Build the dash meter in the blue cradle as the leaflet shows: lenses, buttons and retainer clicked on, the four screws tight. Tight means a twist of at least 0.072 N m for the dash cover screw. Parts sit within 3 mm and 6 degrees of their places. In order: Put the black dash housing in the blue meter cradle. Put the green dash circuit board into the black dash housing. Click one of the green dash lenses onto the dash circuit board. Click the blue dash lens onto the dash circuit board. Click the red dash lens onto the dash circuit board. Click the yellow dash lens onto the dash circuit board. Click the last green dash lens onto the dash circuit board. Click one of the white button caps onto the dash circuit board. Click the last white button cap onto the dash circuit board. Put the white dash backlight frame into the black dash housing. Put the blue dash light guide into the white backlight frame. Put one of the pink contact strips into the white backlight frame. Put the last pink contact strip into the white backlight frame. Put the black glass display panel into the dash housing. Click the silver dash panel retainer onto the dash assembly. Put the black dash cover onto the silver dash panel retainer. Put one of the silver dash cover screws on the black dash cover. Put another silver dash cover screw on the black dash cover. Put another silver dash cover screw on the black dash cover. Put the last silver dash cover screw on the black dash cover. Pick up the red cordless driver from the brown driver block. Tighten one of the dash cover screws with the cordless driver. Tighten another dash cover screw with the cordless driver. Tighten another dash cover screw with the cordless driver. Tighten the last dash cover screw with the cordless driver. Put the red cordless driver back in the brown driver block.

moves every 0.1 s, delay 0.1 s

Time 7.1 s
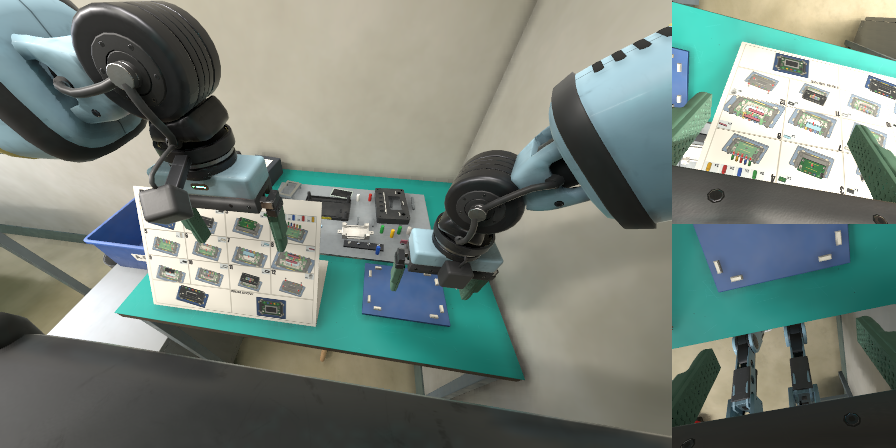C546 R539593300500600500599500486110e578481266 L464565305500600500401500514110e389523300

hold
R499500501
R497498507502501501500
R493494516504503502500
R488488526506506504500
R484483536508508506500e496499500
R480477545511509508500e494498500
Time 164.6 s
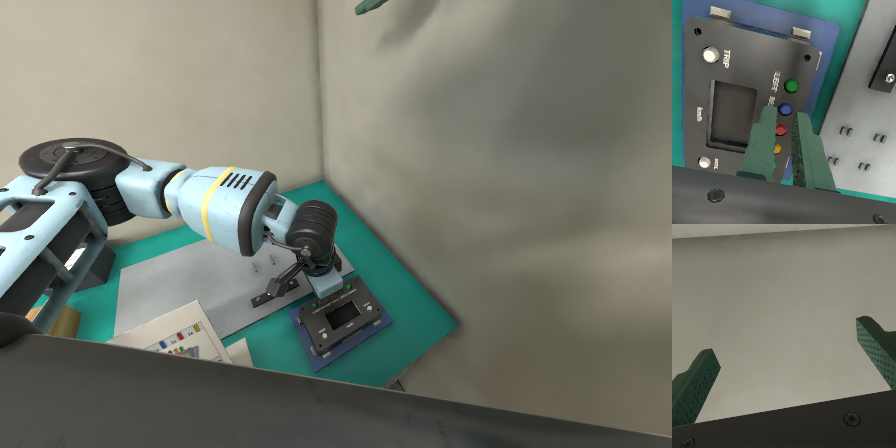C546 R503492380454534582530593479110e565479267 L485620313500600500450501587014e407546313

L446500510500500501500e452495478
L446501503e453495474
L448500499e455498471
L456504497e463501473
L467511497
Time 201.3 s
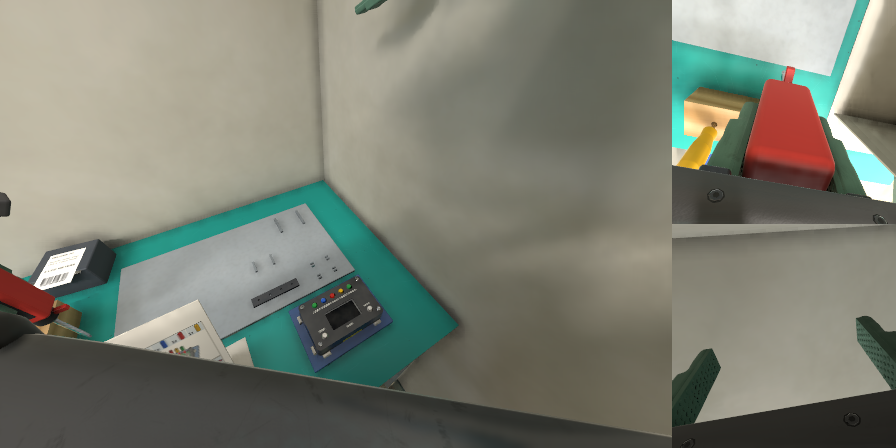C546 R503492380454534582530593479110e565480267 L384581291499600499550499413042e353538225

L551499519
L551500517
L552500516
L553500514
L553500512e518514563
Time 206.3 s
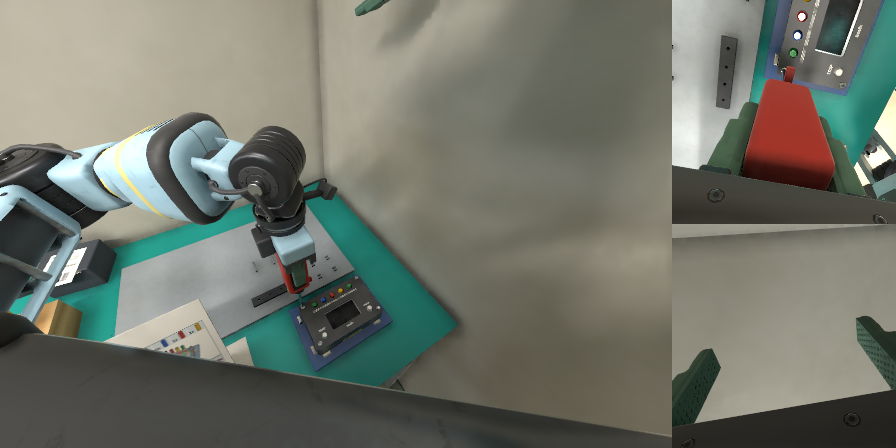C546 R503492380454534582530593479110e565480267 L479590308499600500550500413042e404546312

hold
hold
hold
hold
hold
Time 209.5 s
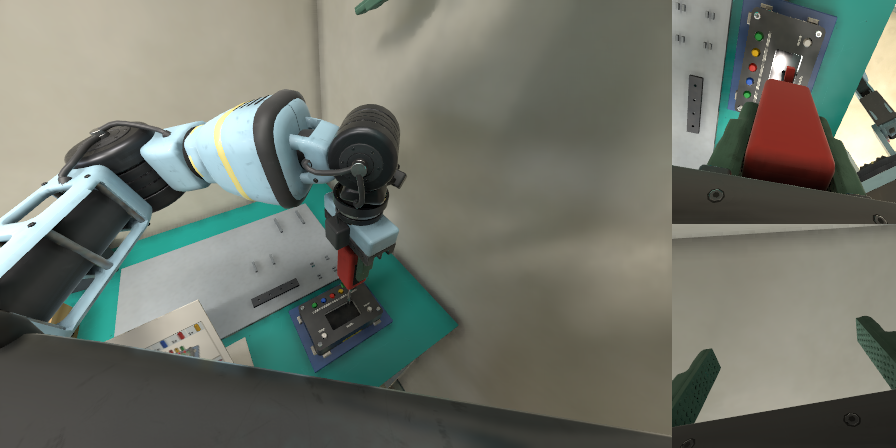C546 R503492380454534582530593479110e565479267 L511584307498600499551500414042e437542318

L538500499500502499500
L525503499
L512506500
L504504500
L501501500
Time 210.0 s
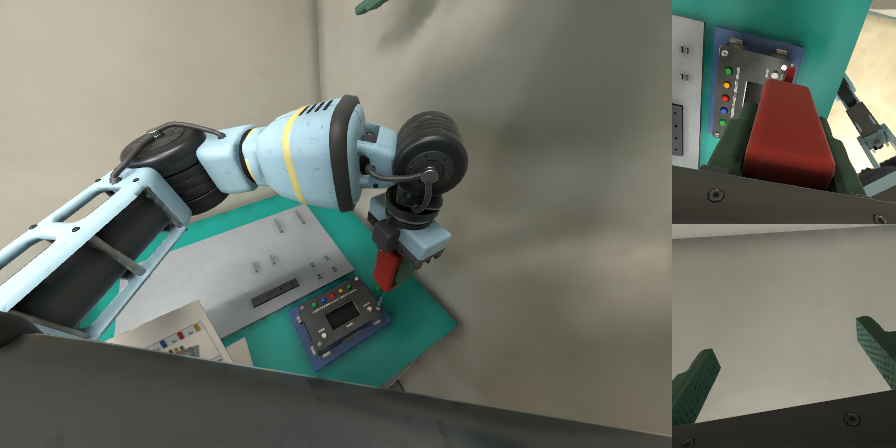C546 R503492380454534582530593479110e565479267 L523586307499600499550500413042e448542317

L500499500
hold
hold
L500502500
L500504500501500500500
L500506500
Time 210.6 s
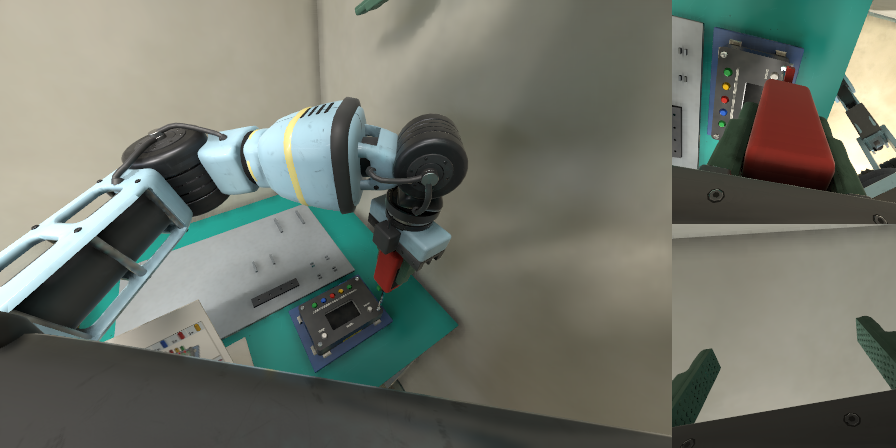C546 R503492380454534582530593479110e565479267 L523587307499600500550500413042e448543317

L500505499
L499506500
L499506500
L500506500
L500507500
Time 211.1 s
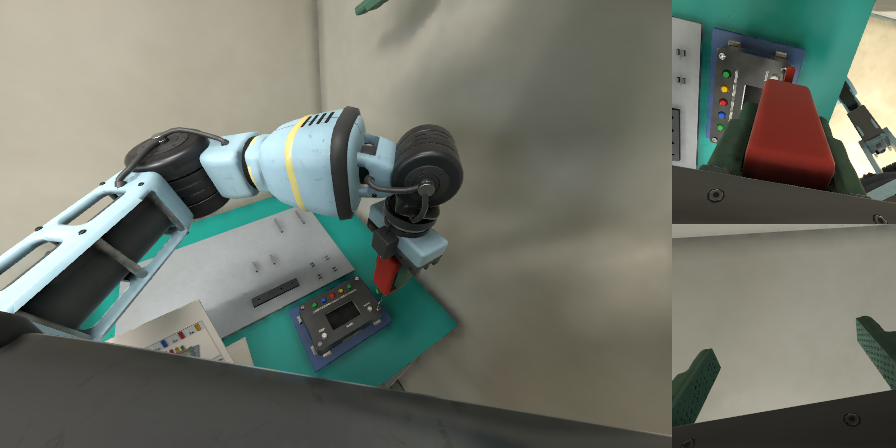C546 R503492380454534582530593479110e565480267 L523589307499600500550501413042e448544318

L500508501
hold
hold
L500509500
hold
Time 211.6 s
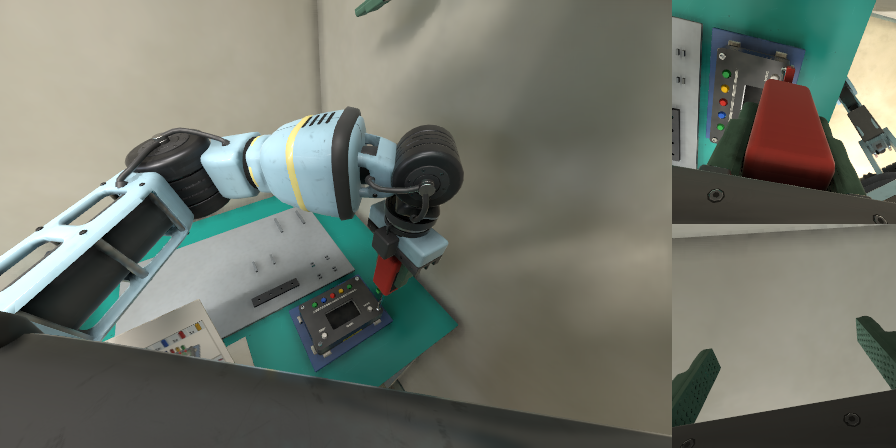C546 R503492380454534582530593479110e565480268 L523590307499600500550501413042e448544318

hold
hold
L500509501
hold
L500509500
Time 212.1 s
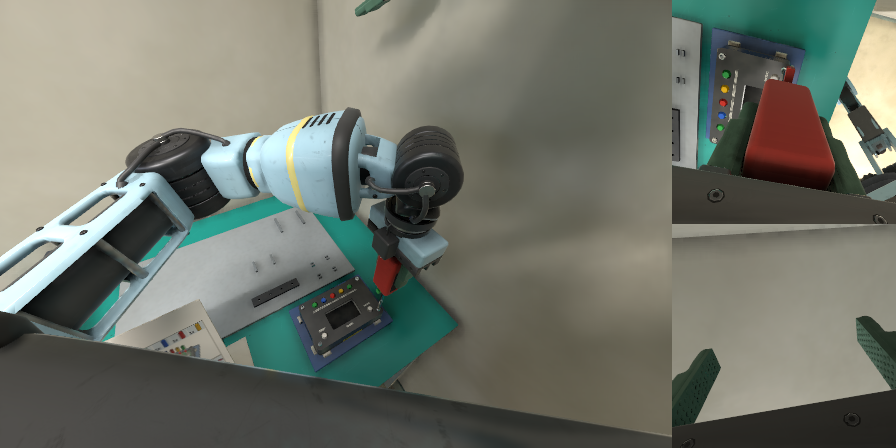C546 R503492380454534582530593479110e565480267 L523590307499600500550501413042e448544318

hold
L500510500
hold
hold
L500510501
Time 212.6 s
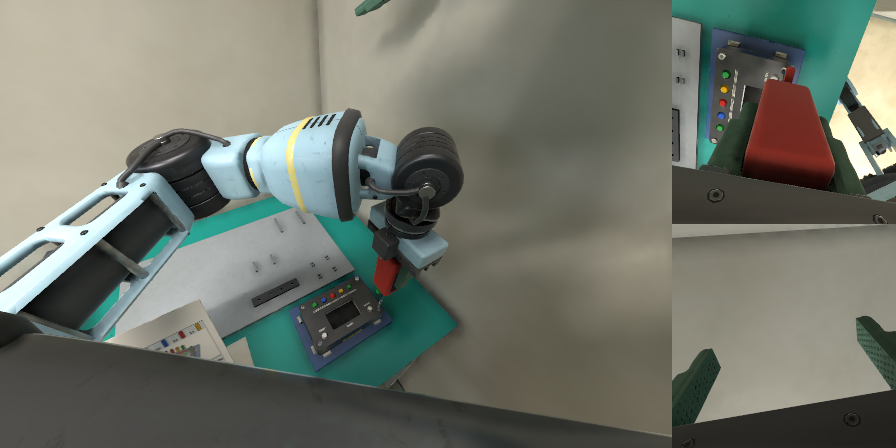C546 R503492380454534582530593479110e565480268 L523590307499600501550501413042e448544318

hold
hold
hold
hold
hold
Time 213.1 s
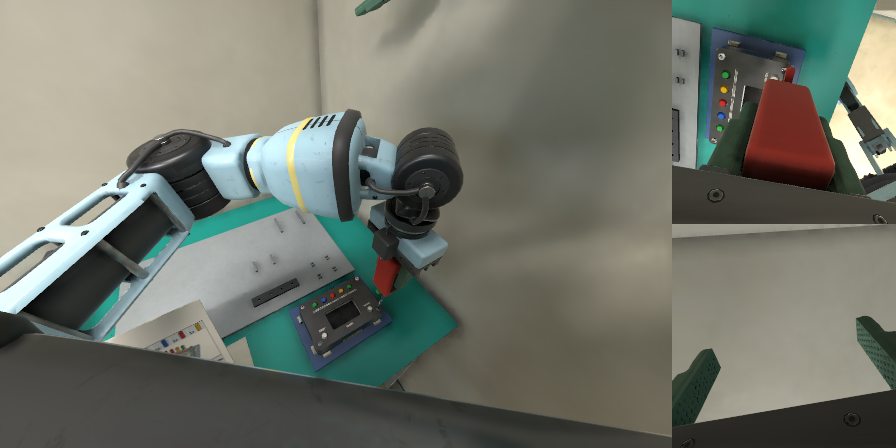C546 R503492380454534582530593479110e565480267 L523590307499600500550501413042e448544318

hold
hold
hold
hold
hold
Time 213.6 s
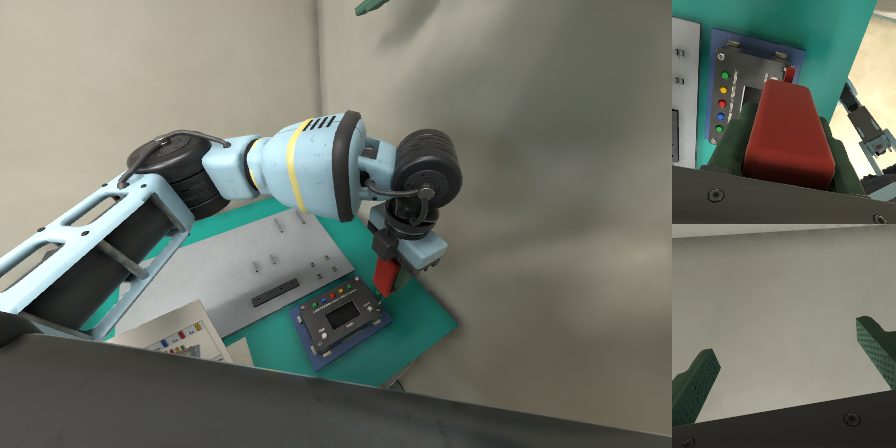C546 R503492380454534582530593479110e565480267 L523591307499600500550501413042e448544318

hold
hold
hold
hold
hold
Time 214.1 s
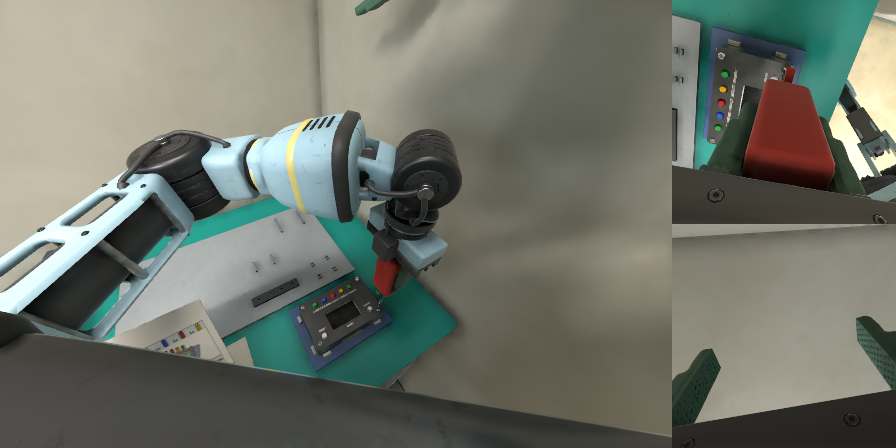C546 R503492380454534582530593479110e565479267 L523591307499600500552501414042e448544318

hold
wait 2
L500507500500500500500
L500505500500498500500
L500504500500497500500
L500503500500496500500
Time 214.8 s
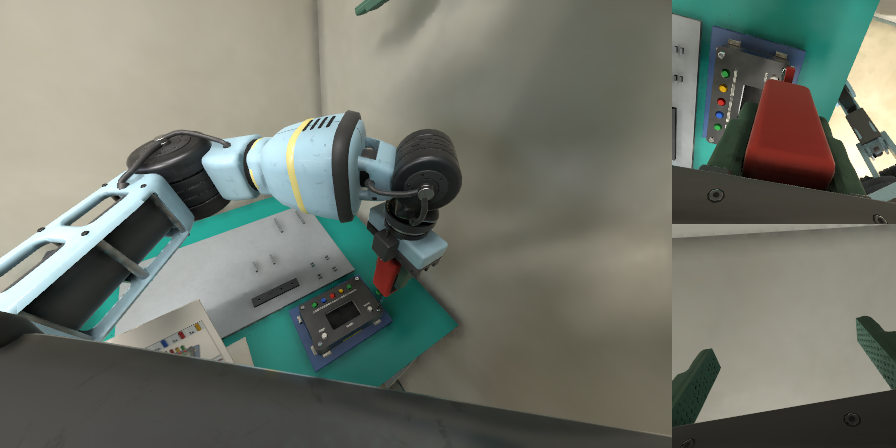C546 R503492380454534582530593479110e565479267 L523591307499600500553501415042e448544318

L500500500
L500497500
L500492500
L499488501
L497487505
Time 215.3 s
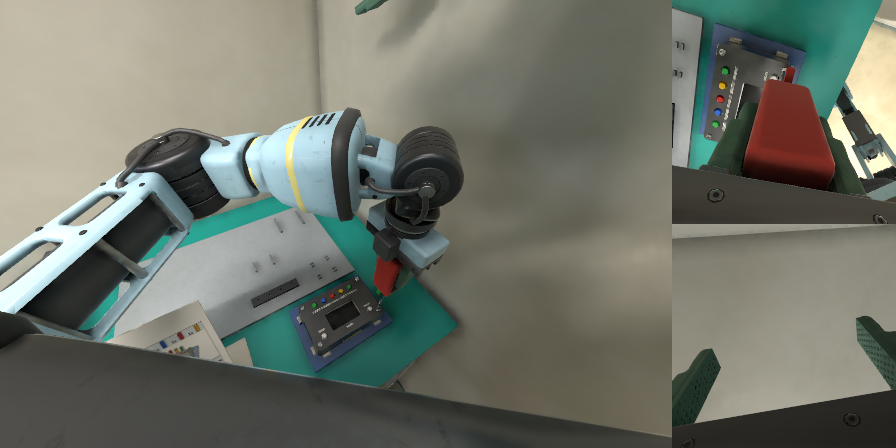C546 R503492380454534582530593479110e565479267 L523588306499600500555501417042e448543317

L493488511500501500500
L487492523499502500500
L481497533499503500500
L479500537500504500500
L481501532500504500500
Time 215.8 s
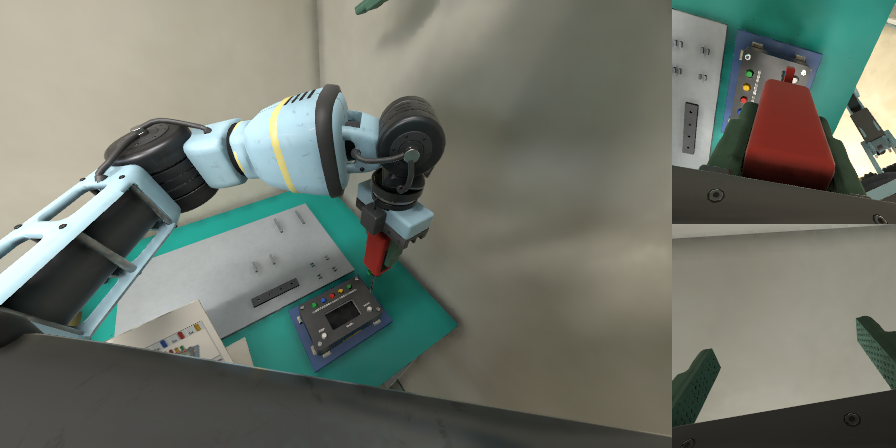C546 R503492380454534582530593479110e565479267 L517585318499600500552500415042e440542318

L488503521
L494505511500501500500
L498504504
hold
hold
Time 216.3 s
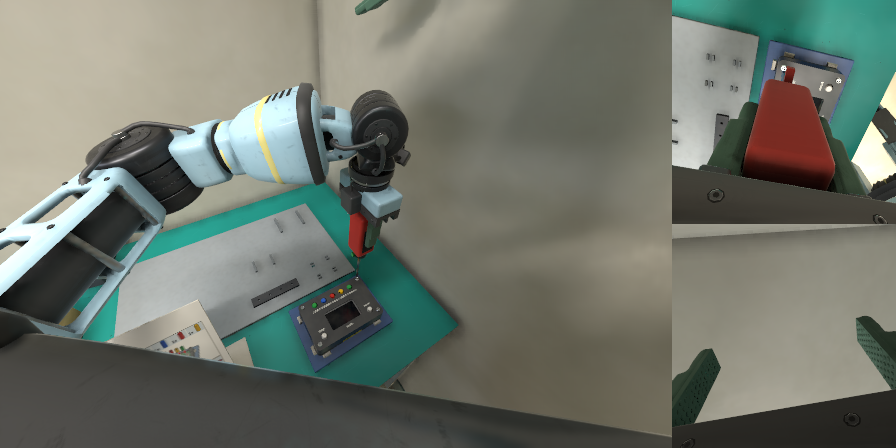C546 R503492380454534582530593479110e565479267 L512586326499600499550500413042e436543318

hold
L500502500
L501504500
L500506500
L500506499
L500506499
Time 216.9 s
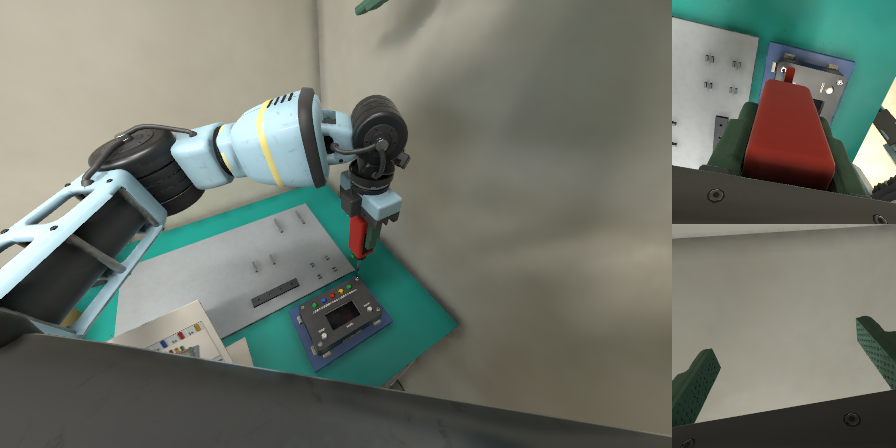C546 R503492380454534582530593479110e565479267 L512589326499600499550500413042e436544318

L500506500
L500506500500500500500
L500508500
hold
L500508500
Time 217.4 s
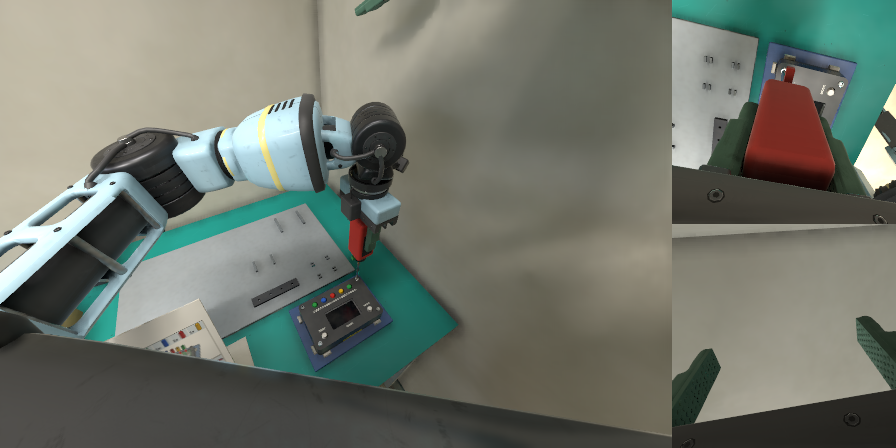C546 R503492380454534582530593479110e565480268 L512590326499600500550500413042e437545319

hold
hold
hold
L500509500
hold
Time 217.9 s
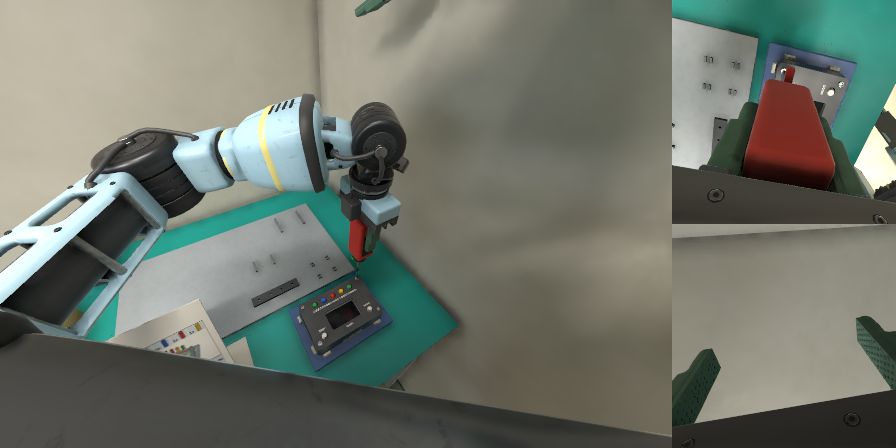C546 R503492380454534582530593479110e565480268 L512590326499600500550500413042e437545319

hold
L500509500
hold
L500509500
hold
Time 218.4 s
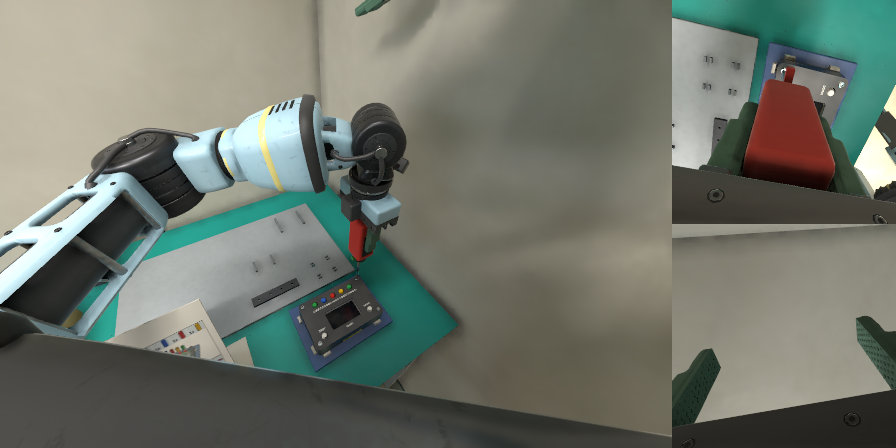C546 R503492380454534582530593479110e565480268 L512590326499600500550501413042e437545319

L500510500
hold
hold
hold
hold
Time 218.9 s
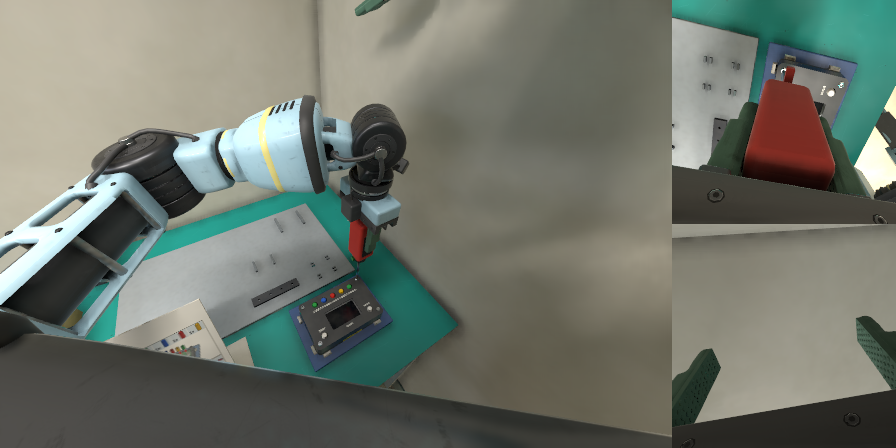C546 R503492380454534582530593479110e565480268 L512590326499600500550501413042e437545319

L500510500
hold
hold
hold
hold
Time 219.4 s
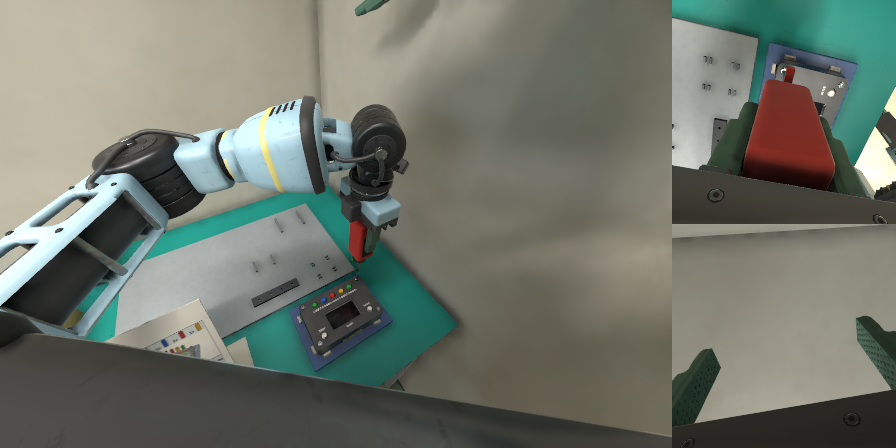C546 R503492380454534582530593479110e565480267 L512590326499600500550501413042e437545319

hold
hold
hold
hold
hold
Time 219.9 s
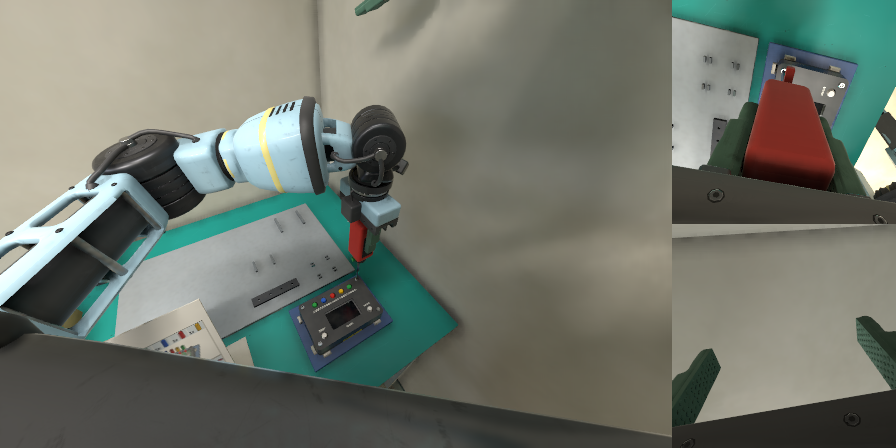C546 R503492380454534582530593479110e565480267 L512591326499600500551501414042e437545319

hold
hold
hold
hold
hold
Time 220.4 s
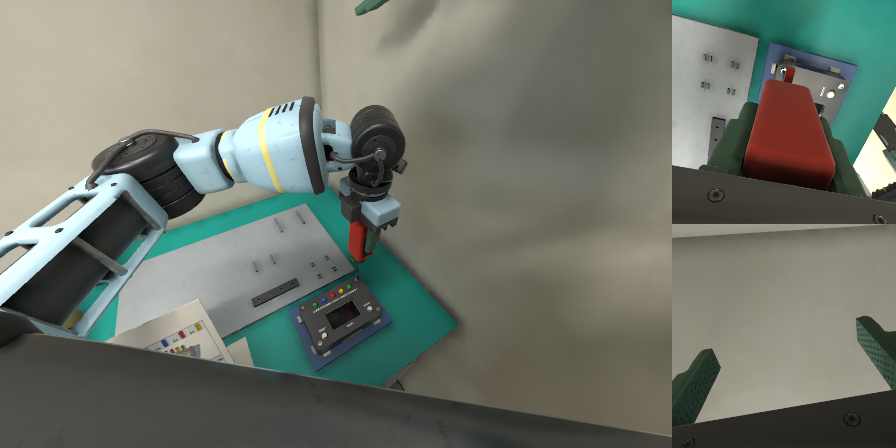C546 R503492380454534582530593479110e565480267 L512591326499600500552500414042e436545319

L500508500
L500507500500501500500
L500506500500499500500
L500505500500497500500
L500503500500496500500
L500500500500497500500
L500497500
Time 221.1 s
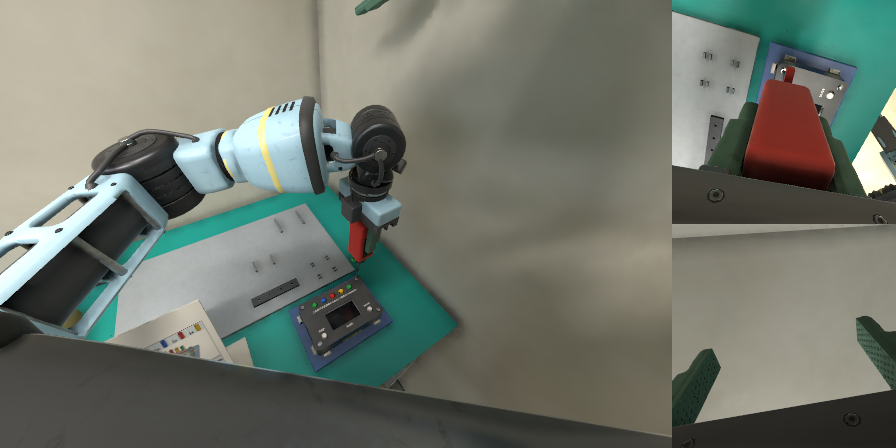C546 R503492380454534582530593479110e565479267 L512591326499600500555501417042e436545318

L500492500
L500488499
L498487495
L494488489
L487492478499501500500e485494500
